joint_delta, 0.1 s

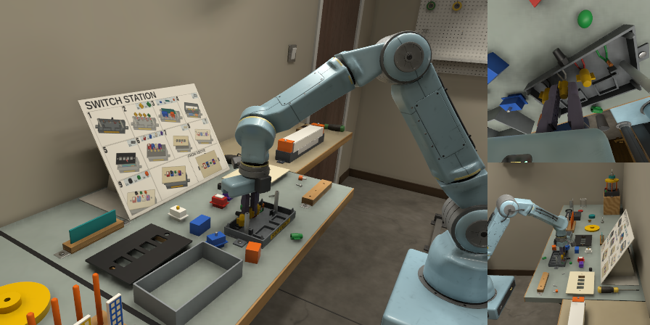R joints -17 28 15 99 -26 63 -142, 505 239 42, 0 0 -100, -33 -94 0, 13. Torso joints 405. Camera 125 903 437, 49 -80 -34, -84 -54 5

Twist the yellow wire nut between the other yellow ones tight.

R457496444504535492729497
